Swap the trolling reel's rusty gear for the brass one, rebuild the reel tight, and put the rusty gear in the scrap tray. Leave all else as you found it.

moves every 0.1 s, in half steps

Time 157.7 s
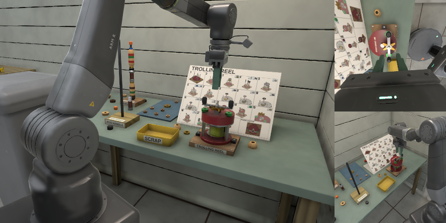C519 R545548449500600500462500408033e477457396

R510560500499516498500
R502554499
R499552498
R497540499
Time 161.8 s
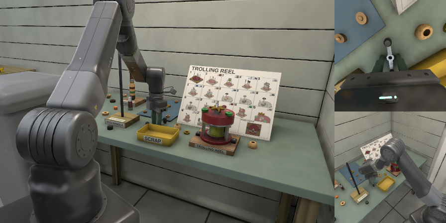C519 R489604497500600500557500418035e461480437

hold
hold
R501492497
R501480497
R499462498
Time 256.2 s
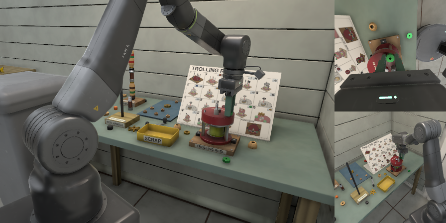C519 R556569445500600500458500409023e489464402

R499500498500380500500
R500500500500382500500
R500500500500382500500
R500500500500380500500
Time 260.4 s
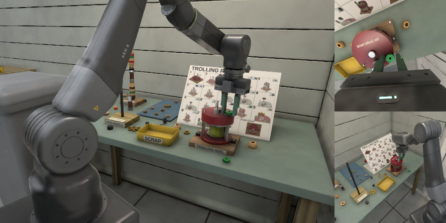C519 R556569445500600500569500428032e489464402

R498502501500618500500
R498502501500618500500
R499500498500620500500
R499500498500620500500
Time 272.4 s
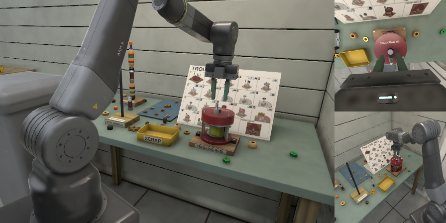C519 R549560456500600500590500457033e483462404

R500550500500498500500
R499554498
R499544498
R500526500
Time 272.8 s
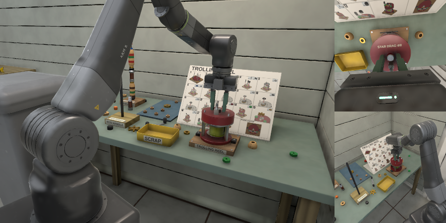C519 R549570456500600500590500457033e486465407

R500512500
hold
R499502498
R499502498500500500467
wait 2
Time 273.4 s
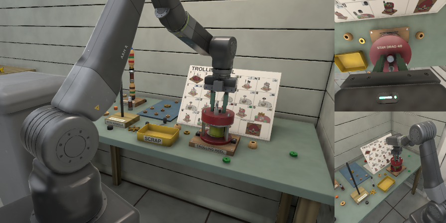C519 R549571456500600500590500457025e486465407

hold
hold
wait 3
R499490498
R499476498
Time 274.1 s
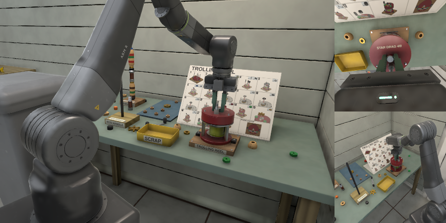C519 R549569456500600500590500457020e486465407

R499454498
R499440498
R500432500
R500434500
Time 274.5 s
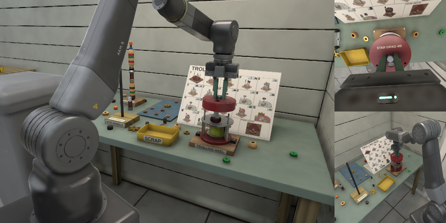C519 R549556456500600500590500457020e483462403

R502446496
R507464493
R527480479
R547492463
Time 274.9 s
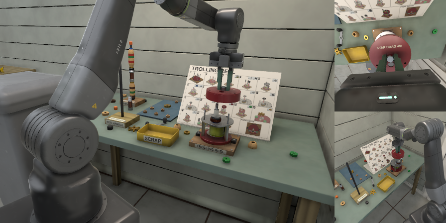C519 R553549453500600500590500457020e482460401

R566504448
R576512441
R583516437
R583522437
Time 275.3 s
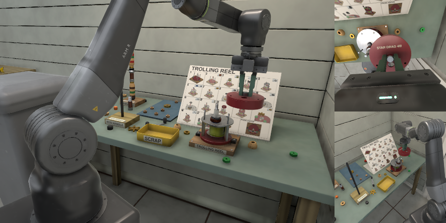C519 R570551440500600500590500457020e492464398

R578534440
R571548445
R561566451
R551580461
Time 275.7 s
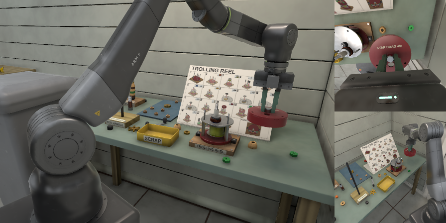C519 R585563429500600500590500457020e504470397

R536592471
R524598479
R514598488
R508592494
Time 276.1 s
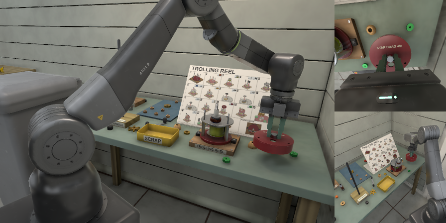C519 R590584425500600500590500457020e513479399

R502576496
R499556498
R497534499
R497520499500500500515
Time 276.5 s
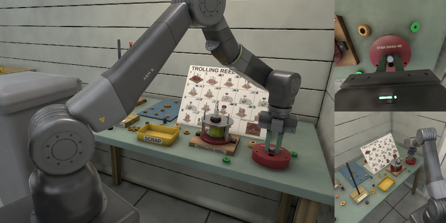C519 R591595425500600500590500457020e518484401

R498508501
hold
hold
R499500498
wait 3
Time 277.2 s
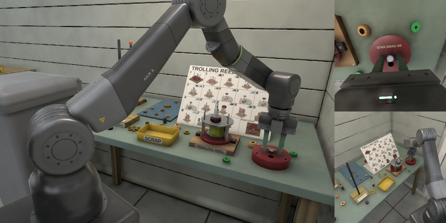C519 R591595425500600500590500457035e518485401

R497488499
R497474499500500500494
R491450504
R479432512
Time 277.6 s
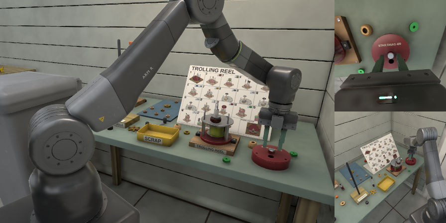C519 R590590425500600500590500457035e516482400

R459422521
R439426531
R428432539
R423440543
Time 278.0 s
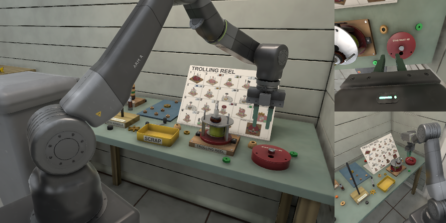C519 R578573432500600500590500457029e503471399

R419444545
R416448544
R416450544
R416456544
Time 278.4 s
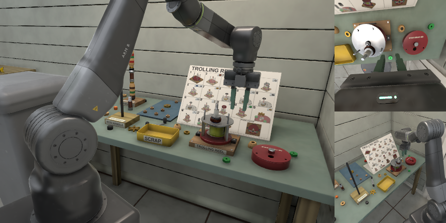C519 R563563440500600500590500457029e489463399

R424468541
R435482536
R457506522
R478530510
